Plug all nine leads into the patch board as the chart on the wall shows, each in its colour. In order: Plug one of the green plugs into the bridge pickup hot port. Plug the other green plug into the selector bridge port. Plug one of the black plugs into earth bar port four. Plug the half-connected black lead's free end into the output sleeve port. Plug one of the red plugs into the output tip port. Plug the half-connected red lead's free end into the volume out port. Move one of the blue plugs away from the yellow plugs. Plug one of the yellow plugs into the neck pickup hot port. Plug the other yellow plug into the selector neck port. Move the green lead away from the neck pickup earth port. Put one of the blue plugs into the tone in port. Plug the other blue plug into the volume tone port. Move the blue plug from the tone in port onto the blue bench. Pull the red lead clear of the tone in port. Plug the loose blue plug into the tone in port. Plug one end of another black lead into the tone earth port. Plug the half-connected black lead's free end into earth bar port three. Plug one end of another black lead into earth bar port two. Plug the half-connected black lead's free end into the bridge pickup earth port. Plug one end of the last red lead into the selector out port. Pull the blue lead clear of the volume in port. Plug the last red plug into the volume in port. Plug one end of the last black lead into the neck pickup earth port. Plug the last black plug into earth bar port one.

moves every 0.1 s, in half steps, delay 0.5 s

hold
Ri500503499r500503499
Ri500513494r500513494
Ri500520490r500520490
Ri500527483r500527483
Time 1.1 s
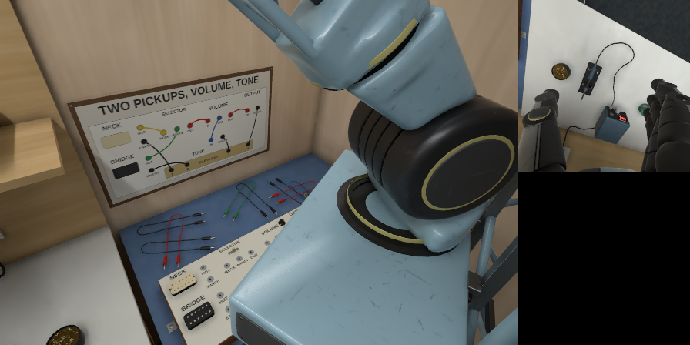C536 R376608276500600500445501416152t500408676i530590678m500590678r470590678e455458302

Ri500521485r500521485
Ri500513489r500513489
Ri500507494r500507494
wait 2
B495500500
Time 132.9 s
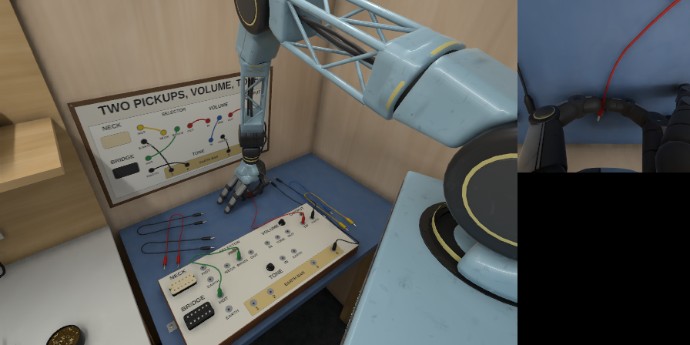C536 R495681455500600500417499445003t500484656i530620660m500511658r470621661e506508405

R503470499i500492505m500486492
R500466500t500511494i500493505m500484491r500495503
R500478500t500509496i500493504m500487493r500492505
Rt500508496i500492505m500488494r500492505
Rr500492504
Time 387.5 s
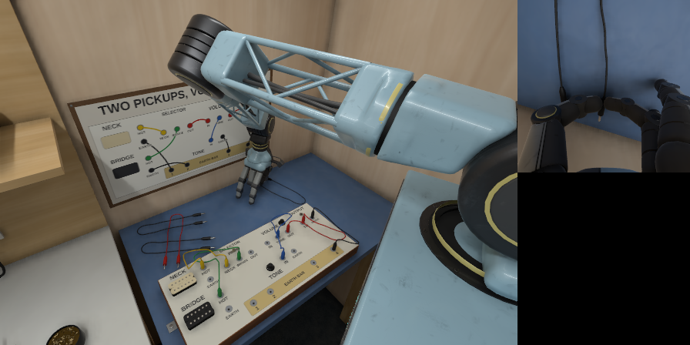C536 R502676468500600500444500417001t500485658i530595677m500510661r470597675e476534383

Rt500517489m500474481
Rt500518488m500471479
R498514496508500495500
hold
Rt500514491m500477485r500498501
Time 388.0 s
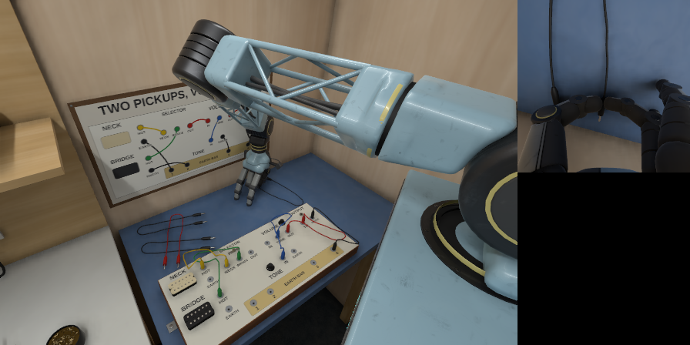C536 R502678469498600497444496417001t500486658i530597675m500510661r470598675e478535385

R498516496t500505497i500499500m500492495r500499500
Rt500499500i500500501m500499500r500501500
Ri500500501m500501500r500500501
R498512496t500499500i500499501r500499501
Ri500498501m500501500
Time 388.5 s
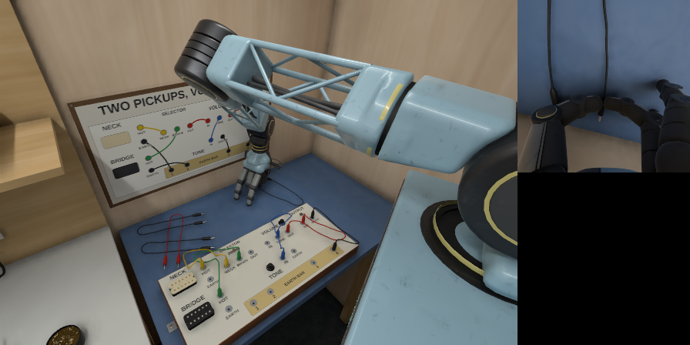C536 R502678468497600496444495417001t500486658i530597675m500510661r470597675e478535386

R497510498t500497500m500503500r500499500
R498508499t500494499i500506497m500508499r500505497
R498504499t500493499i500513492m500508499r500508496
R494492501t500496500i500515491r500516490
R491476504t500498500i500512492r500518488
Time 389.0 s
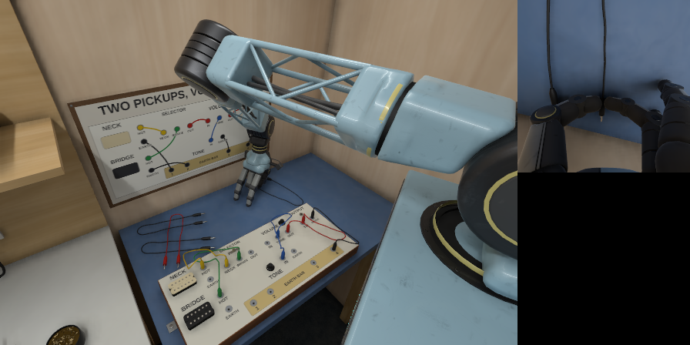C536 R502678468497600496444496417003t500484659i530599674m500511661r470599674e478535386

R488462509i500514489r500518486
R486456510i500510492r500509492
R486458510r500503497
R488464509r500503497
R492478505
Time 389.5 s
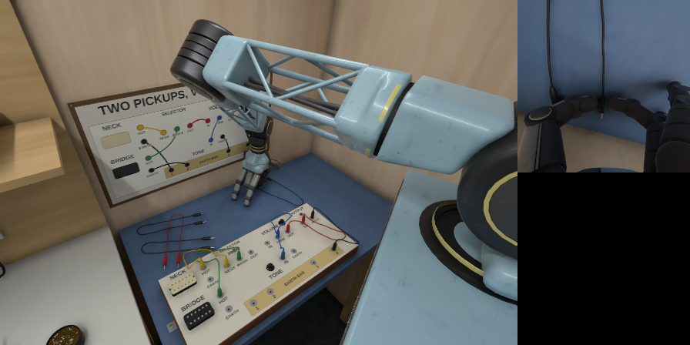C536 R501677469499600499444499417018t500478658i530614665m500519660r470615665e476534383

hold
R500500500
hold
R503502499500498500500
R508516495500490500500
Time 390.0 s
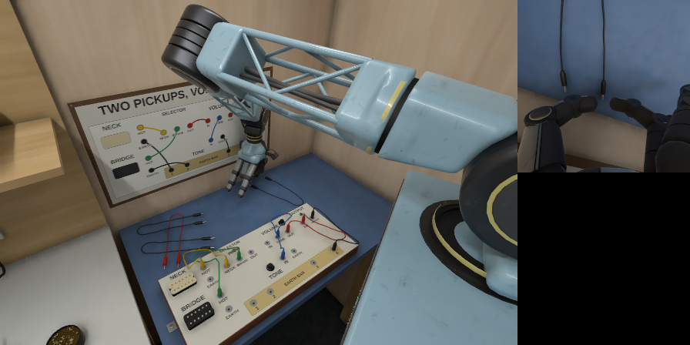C536 R498667471500600500444500417019t500478658i530625657m500520660r470622659e475529381

R514532490500482500500
R515548488500478500500
R512552491500478500500
R508544495500486500500
R504532498
R500520500
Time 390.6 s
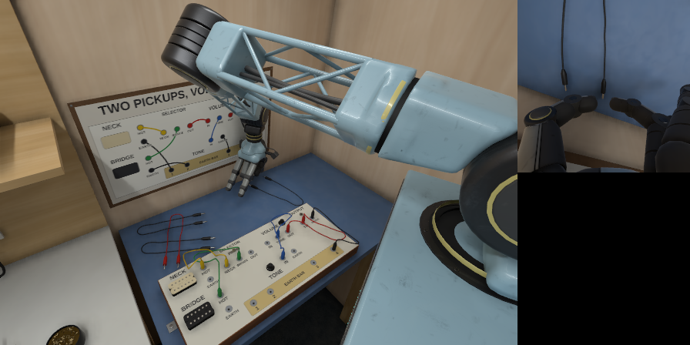C536 R498668471500600500446500416019t500478658i530625657m500520660r470623659e475529381

R500514500
hold
hold
R500504500t500500501
R500502500
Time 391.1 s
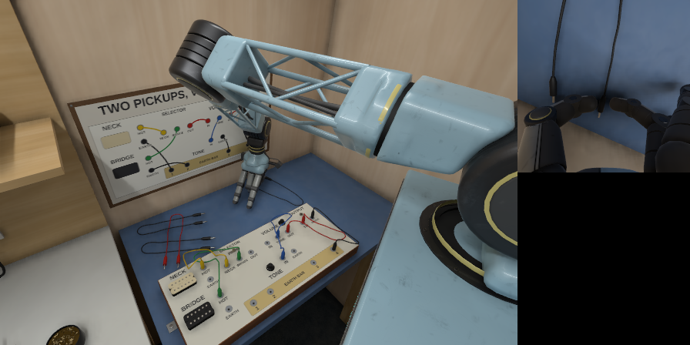C536 R501680469500600499459500409019t500478658i530624657m500520660r470623659e477536384

hold
Rm500500501
Rt500499501
hold
Rt500499502
hold
Rt500501501m500499501r500502498
Rt500504500m500495500
R501506498t500505500
Rm500495500
Rt500503500m500495500
Rt500503500m500495500
Rt500498500m500500501
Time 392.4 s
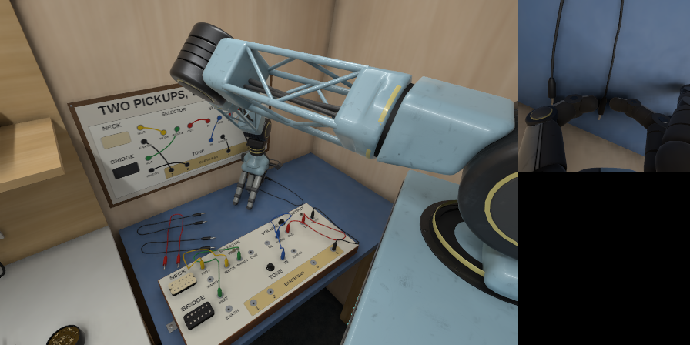C536 R501680469500600500459500409015t500479658i530624657m500518660r470622659e477536384

Rt500505497i500497503m500491495r500501499
Rt500511493i500493506m500481488r500498502
R498504499t500516490i500493506m500474482r500494505
Rt500514492i500492506m500479486r500492506
Rt500513494i500492506m500481489r500492506
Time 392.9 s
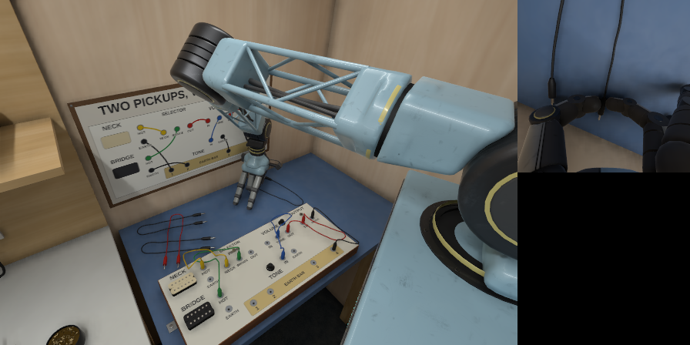C536 R501680469500600500459500409006t500483658i530624657m500513660r470622660e477536384

R500506500i500492506r500493505
Rt500513493i500492506m500480487r500492506
R500508500
Rt500514492i500492506m500478486r500492506
hold
